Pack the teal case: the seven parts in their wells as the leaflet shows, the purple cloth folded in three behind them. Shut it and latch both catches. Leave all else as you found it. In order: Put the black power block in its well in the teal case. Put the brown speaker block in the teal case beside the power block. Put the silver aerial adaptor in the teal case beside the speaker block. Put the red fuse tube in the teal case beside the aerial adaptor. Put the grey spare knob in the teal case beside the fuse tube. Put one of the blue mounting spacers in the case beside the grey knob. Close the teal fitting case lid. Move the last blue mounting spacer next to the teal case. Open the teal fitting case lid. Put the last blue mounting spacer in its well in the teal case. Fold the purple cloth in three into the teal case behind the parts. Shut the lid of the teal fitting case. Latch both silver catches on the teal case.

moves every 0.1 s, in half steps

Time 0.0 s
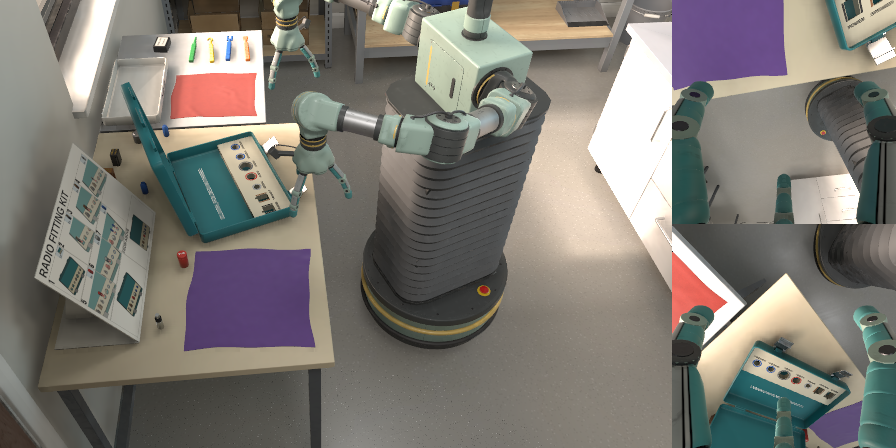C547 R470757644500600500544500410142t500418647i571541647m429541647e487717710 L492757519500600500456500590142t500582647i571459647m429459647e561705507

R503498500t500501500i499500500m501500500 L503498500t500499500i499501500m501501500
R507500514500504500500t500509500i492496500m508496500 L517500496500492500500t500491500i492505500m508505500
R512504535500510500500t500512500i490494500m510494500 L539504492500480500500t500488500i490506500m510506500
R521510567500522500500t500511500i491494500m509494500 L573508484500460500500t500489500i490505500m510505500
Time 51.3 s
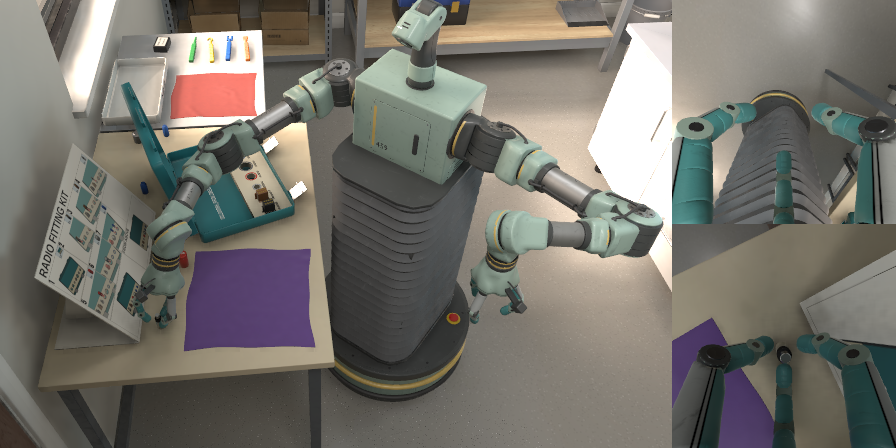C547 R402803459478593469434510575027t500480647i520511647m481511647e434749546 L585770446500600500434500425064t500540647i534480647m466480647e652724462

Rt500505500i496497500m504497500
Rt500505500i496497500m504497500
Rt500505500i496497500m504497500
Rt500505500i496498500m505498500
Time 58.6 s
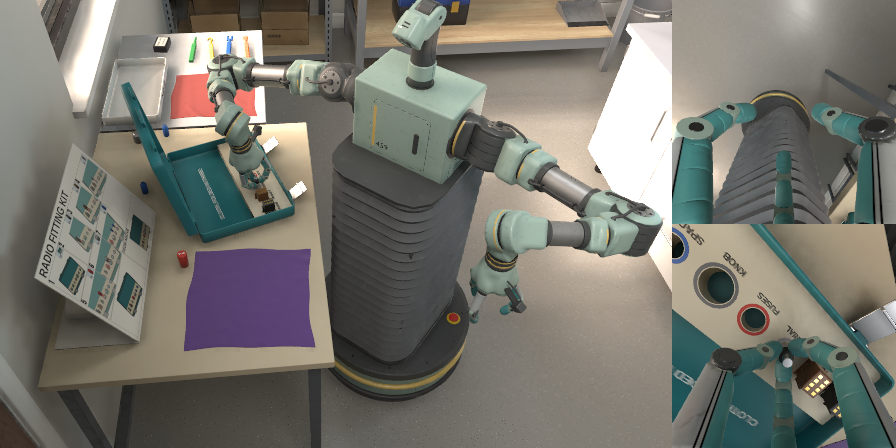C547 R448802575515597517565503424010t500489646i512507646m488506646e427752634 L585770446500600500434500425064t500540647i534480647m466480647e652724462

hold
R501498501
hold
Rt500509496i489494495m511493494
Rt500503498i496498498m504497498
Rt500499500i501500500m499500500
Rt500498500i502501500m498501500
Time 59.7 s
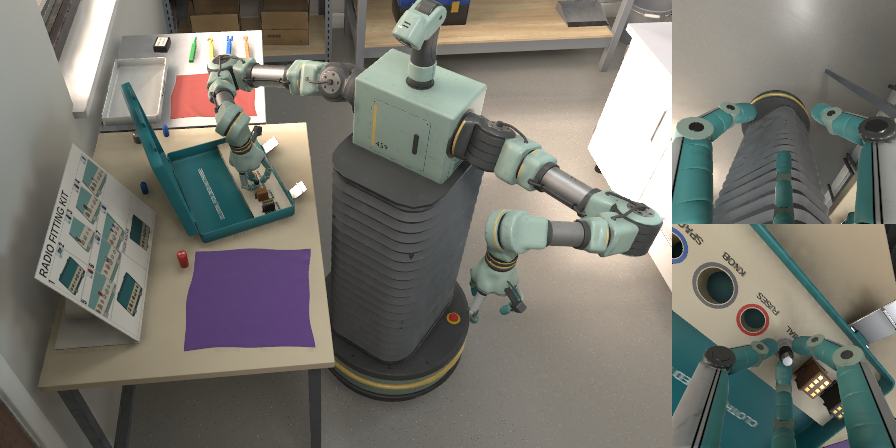C547 R448802575515597517565503424019t500484646i516509646m484509646e426752634 L585770446500600500434500425064t500540647i534480647m466480647e652724462

Rt500481500
hold
Ri504503500
hold
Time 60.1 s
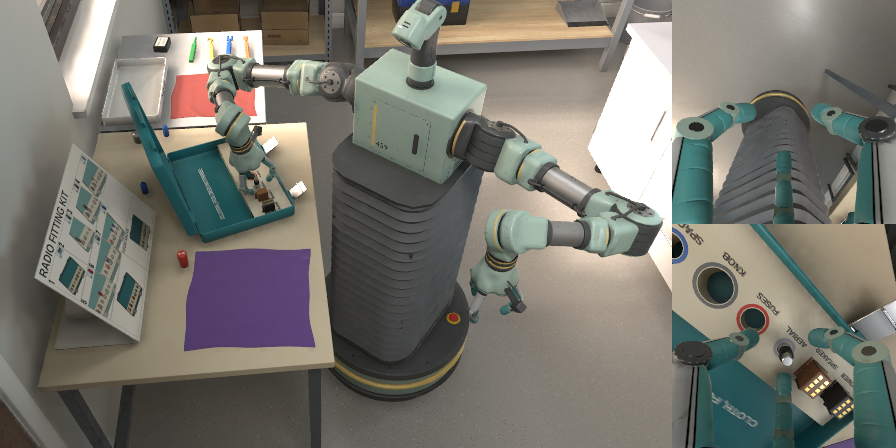C547 R448802575515597517565503424058t500463646i532518646m468518646e426752634 L585770446500600500434500425064t500540647i534480647m466480647e652724462

R501494501m499501500
R500476500
R495454493
R485436465500502503500e480506447
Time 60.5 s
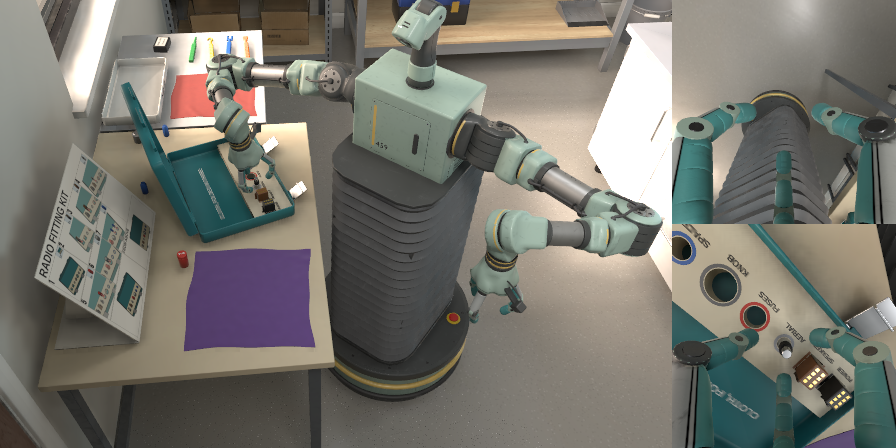C547 R448797575515597517565503424059t500463646i532519646m468519646e426751634 L585770446500600500434500425064t500540647i534480647m466480647e652724462

R476432436500504506500
R465444397502506510500
R458458369504506514500e460482355
R454470353503508518500e466458345
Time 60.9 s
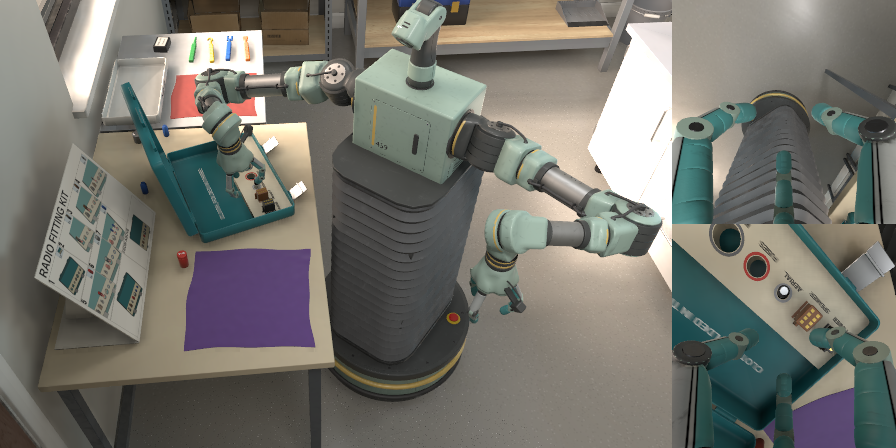C547 R443789560511598517563506423059t500463646i532519646m468519646e420752616 L585770446500600500434500425064t500540647i534480647m466480647e652724462

R451474347501508520500e476438346
R451476347500506521500e488430351
R452478346503504521500e499420350
R456480344509498526500e515404338 Le499498499
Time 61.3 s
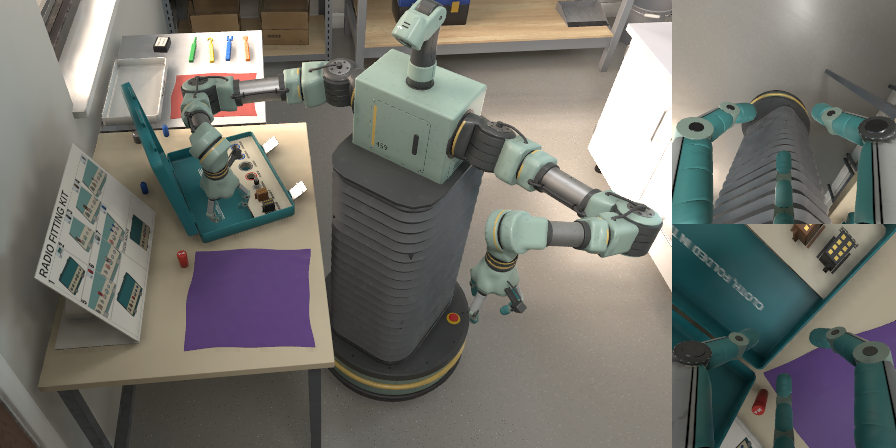C547 R433785531500598520558516420059t500463646i532519646m468519646e417741590 L585770446500600500434500425064t500540647i534480647m466480647e652724462

R460482342515490532500e536394324
R454488347522482535500e559396315
R443492356525476532500e577424320
R416506402519484517500
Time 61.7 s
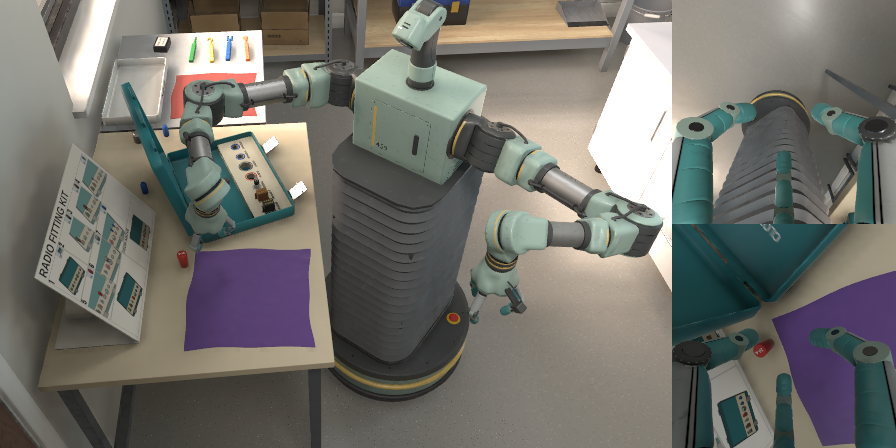C547 R424784505479592532561538430059t500463646i532519646m468519646e425723560 L585770446500600500434500425064t500540647i534480647m466480647e652724462

R395522455508496497500
R405540502501506487500
R436554518
R473546516
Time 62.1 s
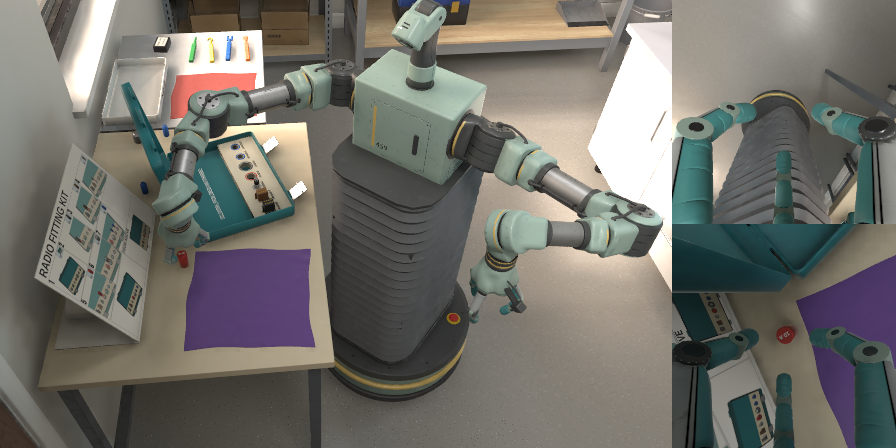C547 R410789503484592535561537430059t500463646i532519646m468519646e429725553 L585770446500600500434500425064t500540647i534480647m466480647e652724462

hold
hold
hold
R500500503499500499500
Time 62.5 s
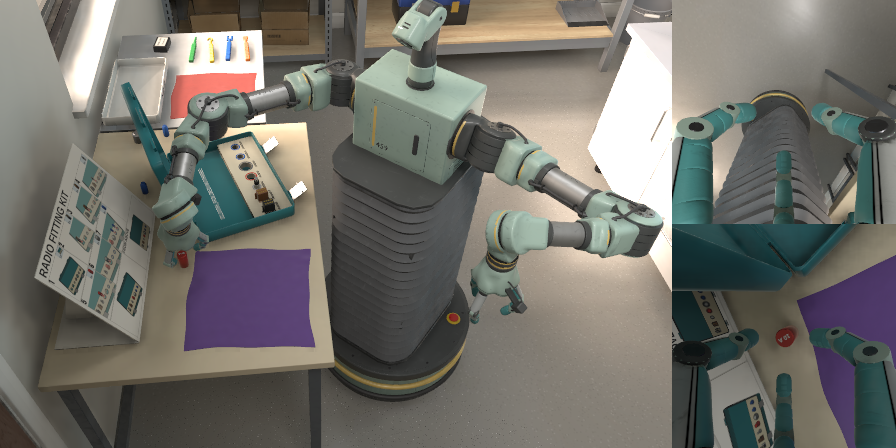C547 R409792503484593534561536430059t500463646i532519646m468519646e428728553 L585770446500600500434500425064t500540647i534480647m466480647e652724462

hold
hold
R498518509t500502500i498499500m502499500
R497540516t500504500i496498500m504498500
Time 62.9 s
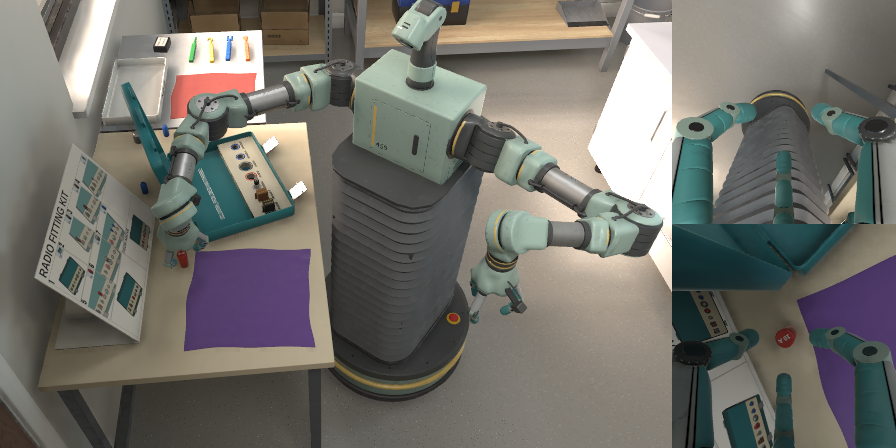C547 R409794504485593534562536430057t500464646i532518646m468518646e428728553 L585770446500600500434500425064t500540647i534480647m466480647e652724462

R494558519
R495558517t500504500i496498500m504498500
R495540512t500504500i496498500m504498500
Rt500504500i496498500m504498500
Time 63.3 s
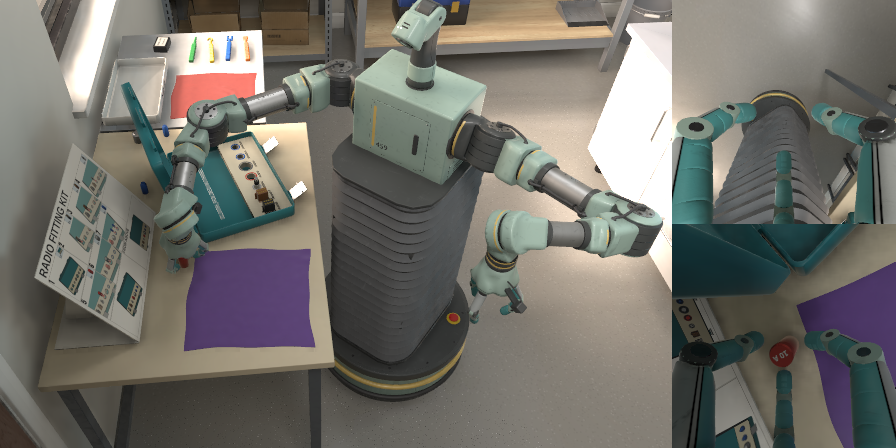C547 R408803506485593534562536430046t500469646i527516646m473516646e427734555 L585770446500600500434500425064t500540647i534480647m466480647e652724462

Rt500504500i496498500m504498500
Rt500504500i496498500m503498500
Rt500504500i496498500m503498500
Rt500504500i497498500m503498500
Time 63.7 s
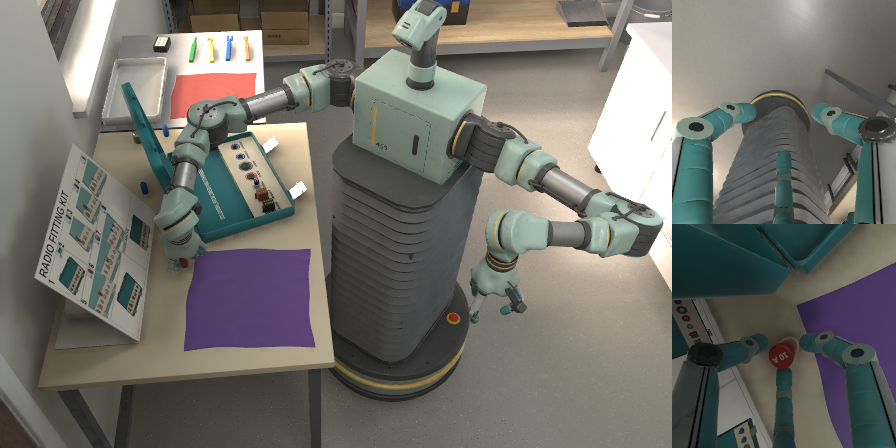C547 R408803506485593534562536430036t500474646i522513646m477513646e427735555 L585770446500600500434500425064t500540647i534480647m466480647e652724462

Rt500504500i497498500m503498500
Rt500504500i497498500m503498500
Rt500504500i497498500m503498500
Rt500504500i496498500m504498500
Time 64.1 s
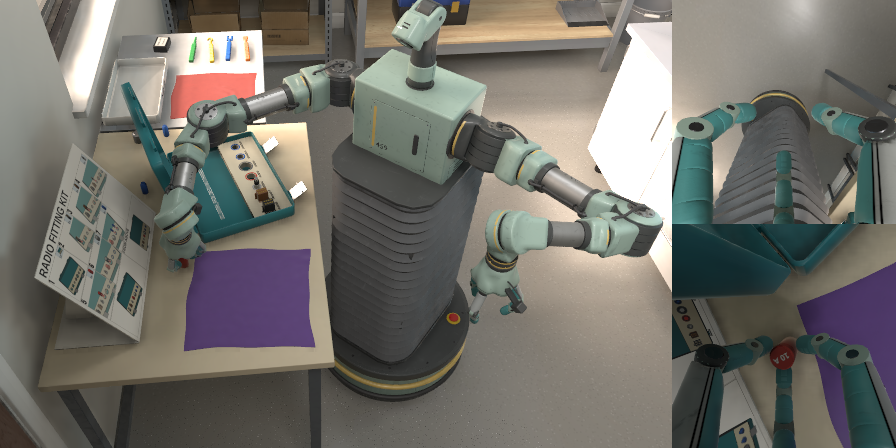C547 R408803506485593534562536430029t500479646i519511646m480512646e427735555 L585770446500600500434500425064t500540647i534480647m466480647e652724462

Rt500504500i496498500m504498500
Rt500504500i496498500m504498500
Rt500499500i499499500m499500500
Rt500503498i495496497m506497497
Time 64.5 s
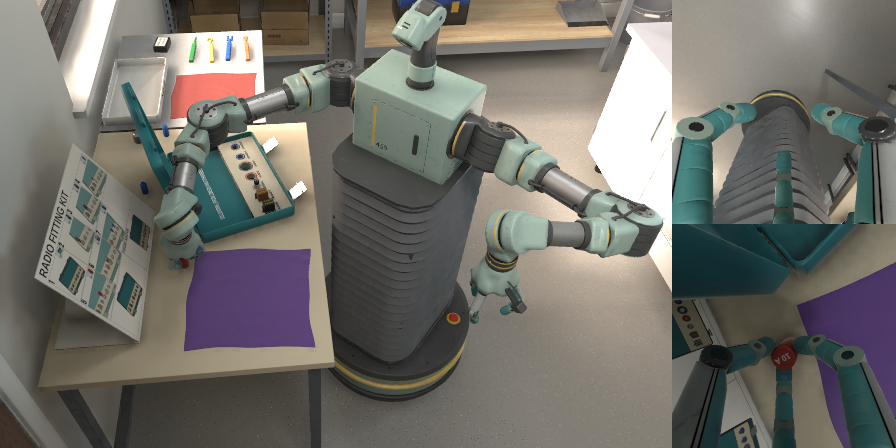C547 R408803506485593534562536430024t500481647i517510647m482510647e427735555 L585770446500600500434500425064t500540647i534480647m466480647e652724462

Rt500509496i489493494m512493494
R501494501
R503476500i490495495m510494495
R507452495499502501500t500507497i489495495
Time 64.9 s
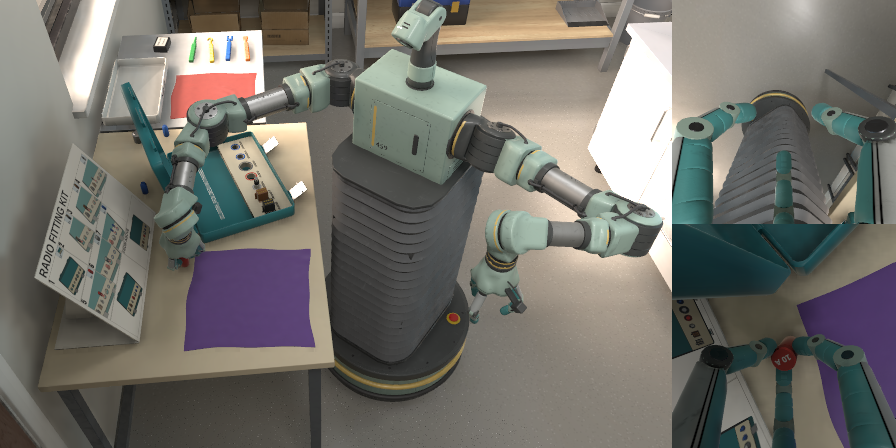C547 R408801506485593534562536430020t500483646i516509646m484509646e427734555 L585770446500600500434500425064t500540647i534480647m466480647e652724462

R524424494497508503500
R545410500495516509500i489494495m511494495
R575430529489528512500
R595460562487536515500t500508496i489494494
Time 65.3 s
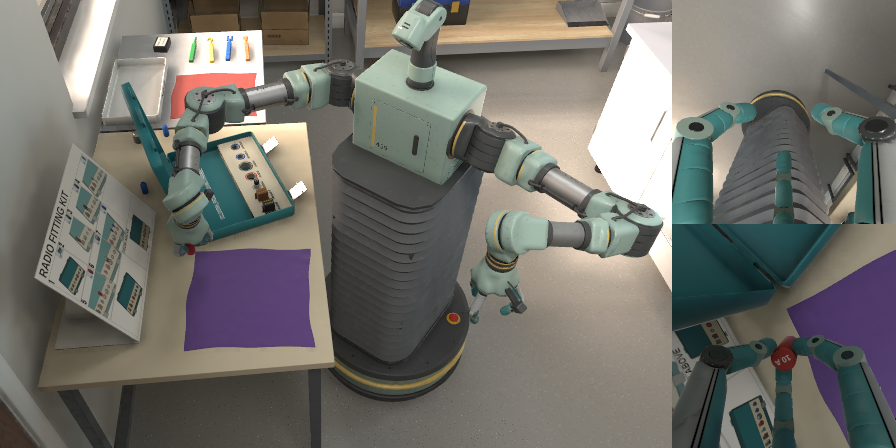C547 R417789507483593532552536422020t500483646i516509646m484509646e426726557 L585770446500600500434500425064t500540647i534480647m466480647e652724462

R587478601488530511500t500509496i487493493m513493493
R565476629490516505500t500510495i486492492m515492492
R546470647494504500500
R538468656494500498500i486492492
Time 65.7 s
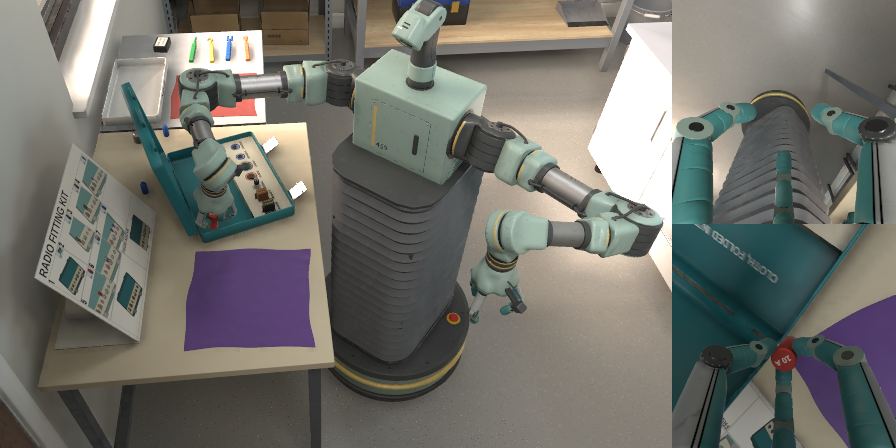C547 R428785528482594528543533416020t500483645i515509645m484509646e419726576 L585770446500600500434500425064t500540647i534480647m466480647e652724462

R538474656494502495500
R537480658495508490500
R537488658495514485500
R537496658496522480500
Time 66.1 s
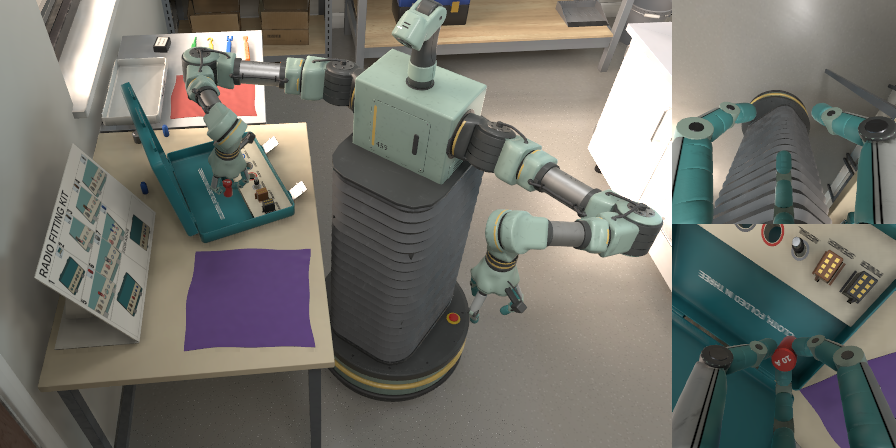C547 R434782554488596524540527413020t500483645i515509645m484509646e417727602 L585770446500600500434500425064t500540647i534480647m466480647e652724462

R538504656494528476500
R538512654497534473500
R536526641498532475500
R532542621501530477500
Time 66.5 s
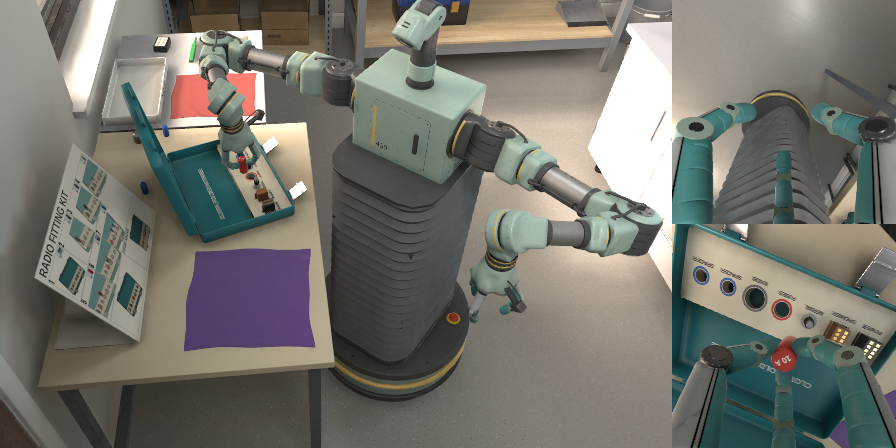C547 R441785579506597522527520406020t500483645i515509645m484509646e423731632 L585770446500600500434500425064t500540647i534480647m466480647e652724462

R522554584500520484500
R513554546m516493492
R504540517
hold
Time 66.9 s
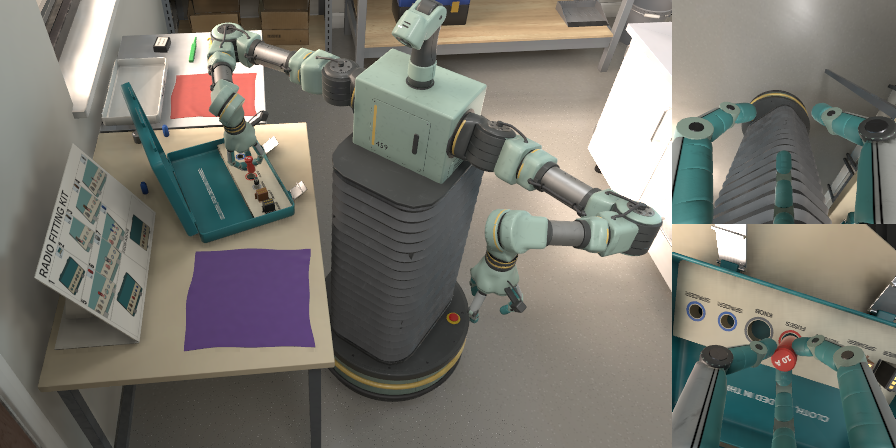C547 R443793587513597522522519404020t500483645i515509645m484509646e429733644 L585770446500600500434500425064t500540647i534480647m466480647e652724462

hold
hold
hold
R501500501499502501500
R503504500493502505500
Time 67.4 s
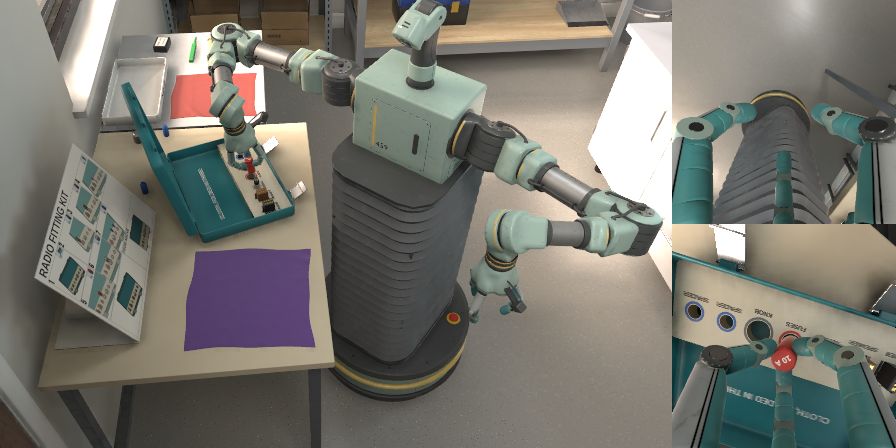C547 R443794587513597522521519404020t500483645i516509645m484509646e429733644 L585770446500600500434500425064t500540647i534480647m466480647e652724462

R504508501488502508500
R504510501485502508500
R503512503
R503512503
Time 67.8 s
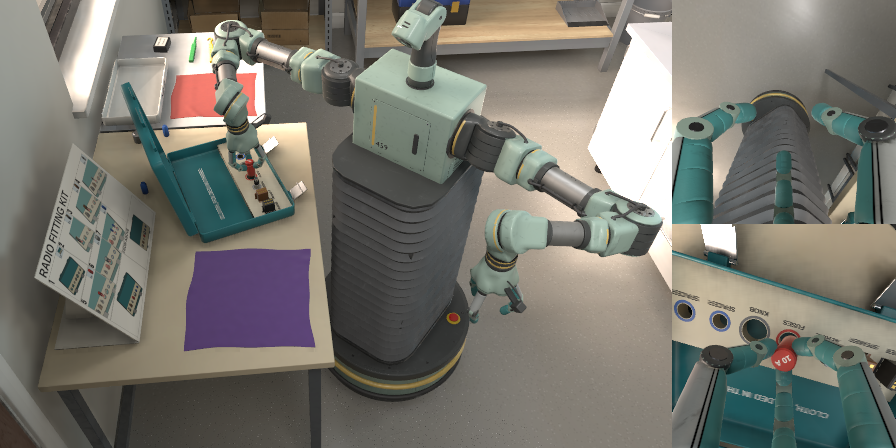C547 R444796587509598515519513403020t500483645i516509645m484509646e432733648 L585770446500600500434500425064t500540647i534480647m466480647e652724462

R501510501
R500508503
R498506506
R498504509
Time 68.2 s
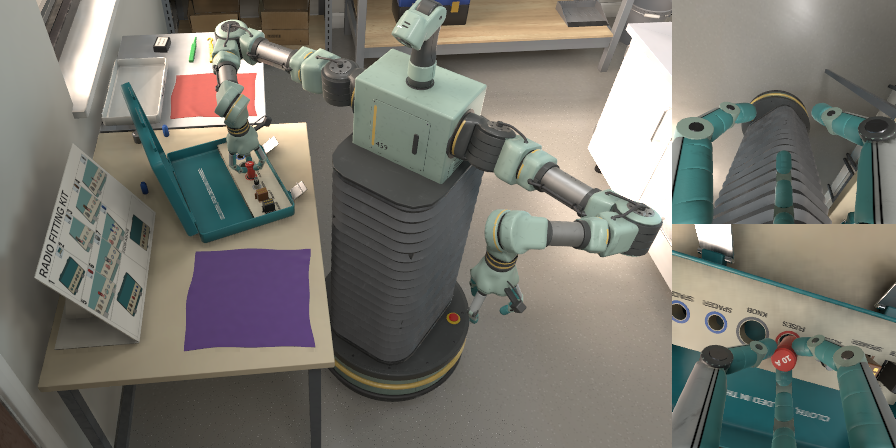C547 R443798587509598515519513403020t500483645i516509645m484509646e432733648 L585770446500600500434500425064t500540647i534480647m466480647e652724462

R496502510
R496502510
R498502509
R502504504501500501500
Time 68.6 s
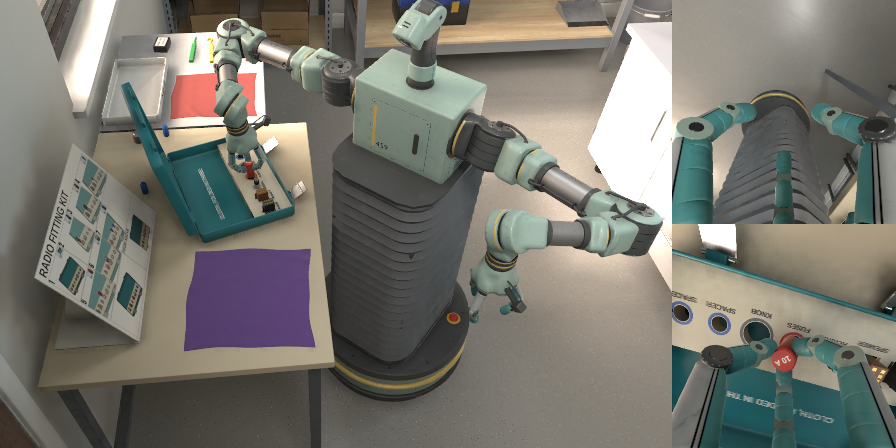C547 R443798588509599514519512403020t500483645i515509645m484509646e433733650 L585770446500600500434500425064t500540647i534480647m466480647e652724462

R504506498507500504500
R505508494513500506500
R507508493519500509500
R506506490519500509500
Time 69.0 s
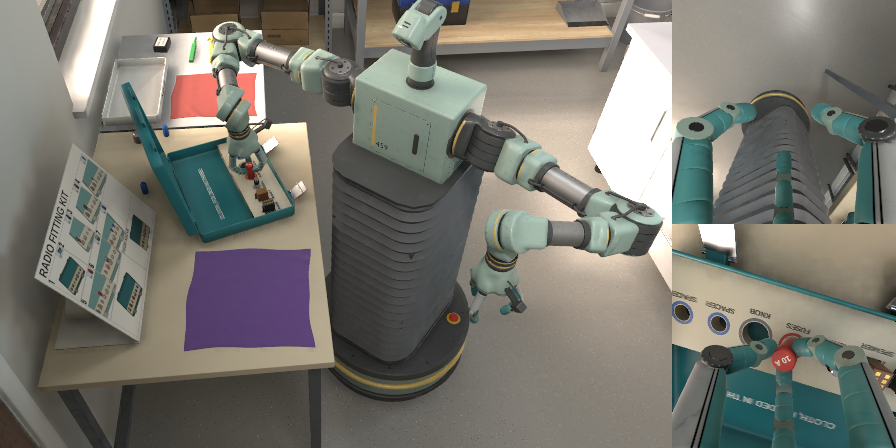C547 R443799587506598520519519404020t500484645i515509645m484509646e430734645 L585770446500600500434500425064t500540647i534480647m466480647e652724462

R508506491517500507500
R507508493512500505500t500509496i486493493m517493491
R503508497
R503508500
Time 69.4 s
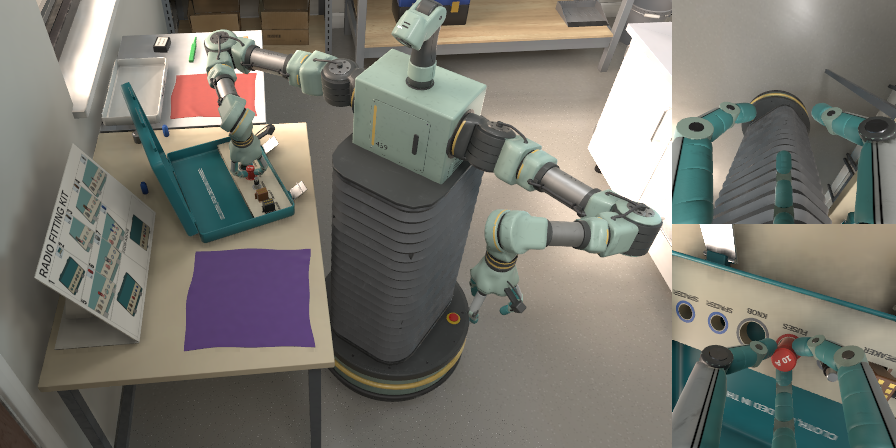C547 R444801586503596528518527405020t500484645i516509645m484509646e426736638 L585770446500600500434500425064t500540647i534480647m466480647e652724462

hold
R501502501
hold
hold
hold
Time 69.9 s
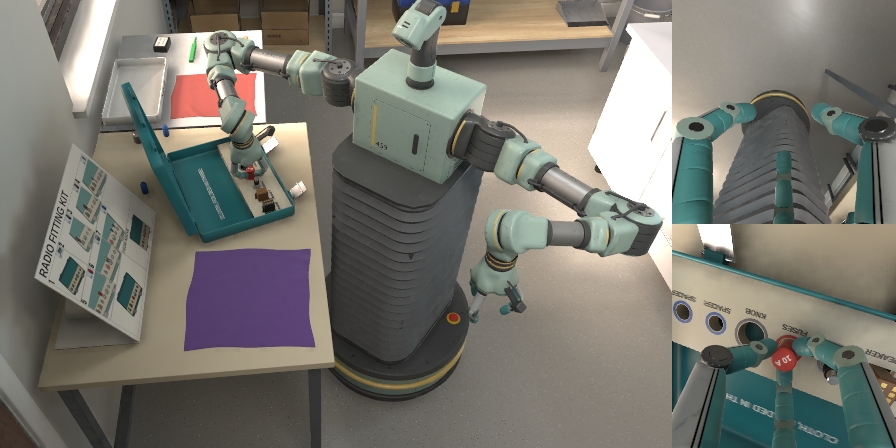C547 R444802586503596528518527405020t500484645i516509645m484509646e426736637 L585770446500600500434500425064t500540647i534480647m466480647e652724462

hold
hold
R503498500
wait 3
Rt500506497i489495495m512495494
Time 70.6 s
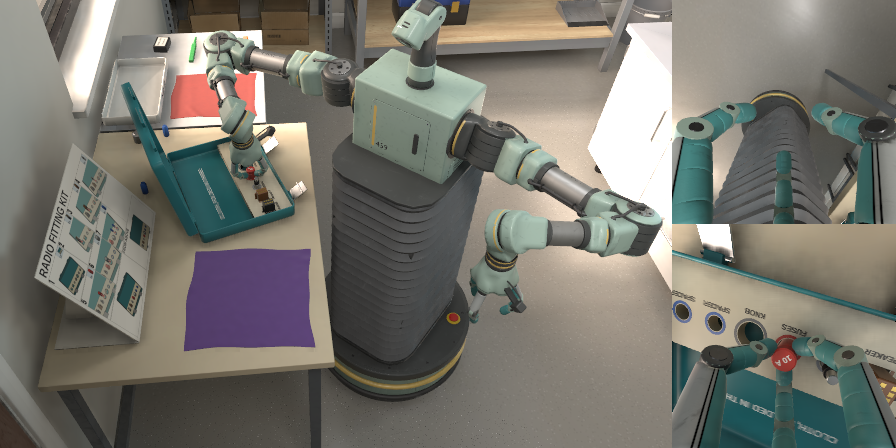C547 R444802586503596528518527405020t500484645i516509645m484509646e426736637 L585770446500600500434500425064t500540647i534480647m466480647e652724462

Rt500502500i497499499m504498499
Rt500499500i501500500m499500500
Rt500498500i502501500m498501500
Rt500497500i503501500m497502500
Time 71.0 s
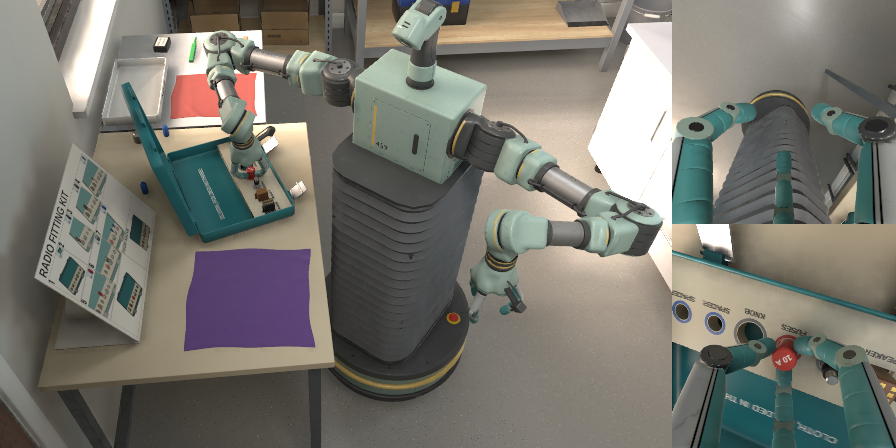C547 R444802586503596528518527405024t500482646i518510646m482510646e426736637 L585770446500600500434500425064t500540647i534480647m466480647e652724462

Rt500495500i504502500m497502500
Rt500486500i511507500m489507500
Rt500481501i516509501m484509501
Rt500484501
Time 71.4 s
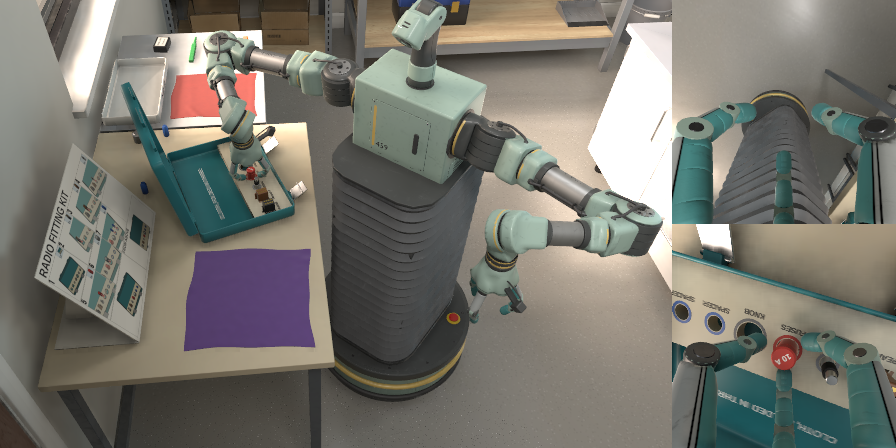C547 R444802586503596528518527405047t500468646i527516646m473516647e426736637 L585770446500600500434500425064t500540647i534480647m466480647e652724462

Rm492505500
Rm495503500
hold
R500494500t500499500i501501500m497502500
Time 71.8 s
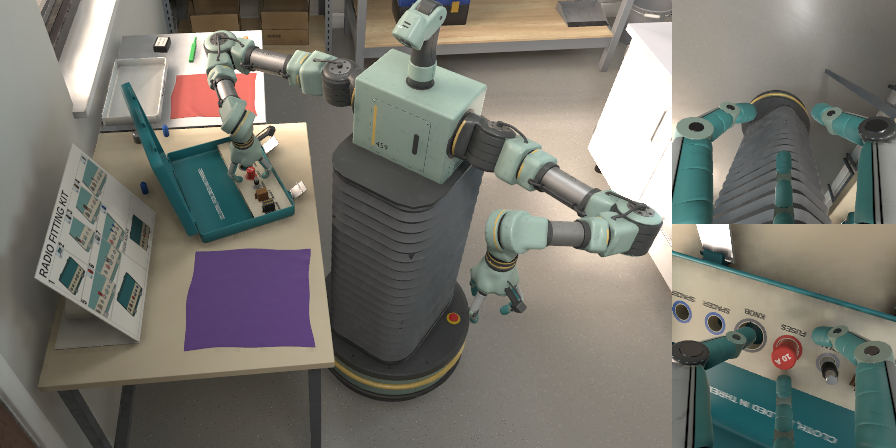C547 R444802586503596528518527405064t500460647i535520647m466520646e426736637 L585770446500600500434500425064t500540647i534480647m466480647e652724462

R500474497m497502500
R493452499501502501500
R468436515501514508500m501500500
R436438537501526514500
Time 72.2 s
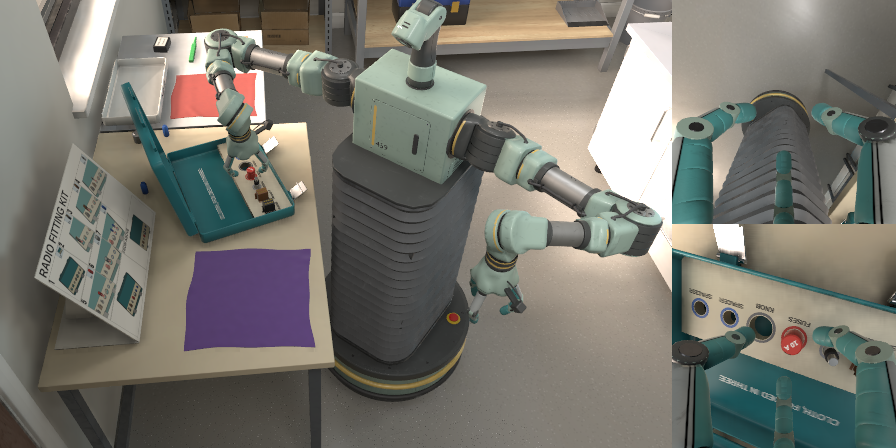C547 R441794587502596528514528405067t500459647i535520647m464521646e426735638 L585770446500600500434500425064t500540647i534480647m466480647e652724462

R403456561498540520500m501499500
R382476580497546524500
R371490589496552529500
R365496592496552529500
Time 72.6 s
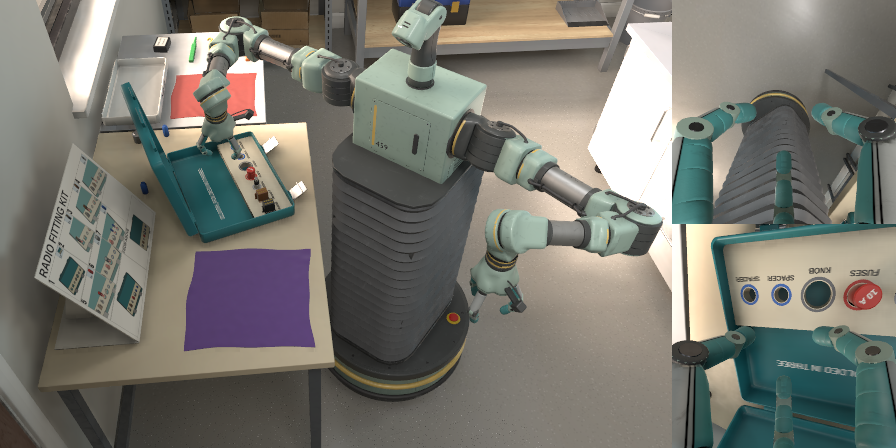C547 R421790599496596527484526405066t500459647i535520647m464520647e434733651 L585770446500600500434500425064t500540647i534480647m466480647e652724462

R365496592496554529500e540504551 Le497498497
R365496589493552529500
R365496589492552530500
R367496590492552530500
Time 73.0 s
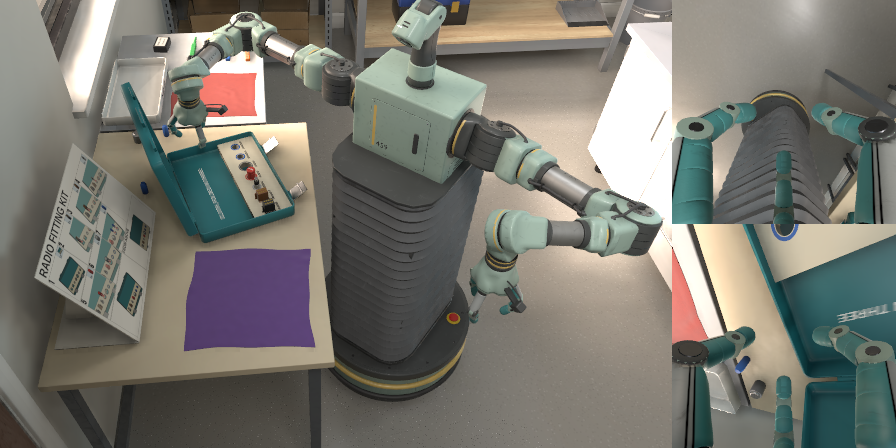C547 R398790614489596525452517414066t500459647i535521647m464520647e441733659 L585770446500600500434500425064t500540647i534480647m466480647e652724462

R365496589489554528500
R365496583484552524500
R368498568475550513500
R374500552465544504500
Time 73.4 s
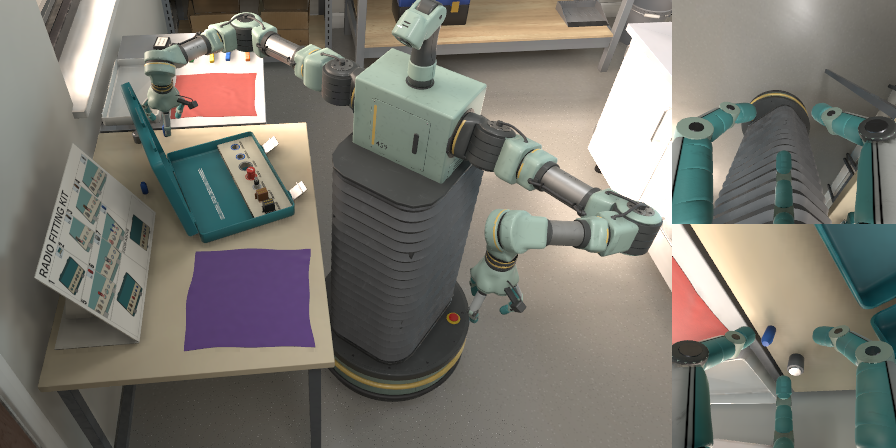C547 R375790628486597519427503432066t500459647i535521647m464520647e441734659 L585770446500600500434500425064t500540647i534480647m466480647e652724462

R379496537457542500500
R385488524458542503500
R396484515462540504500
R425502506473530506500
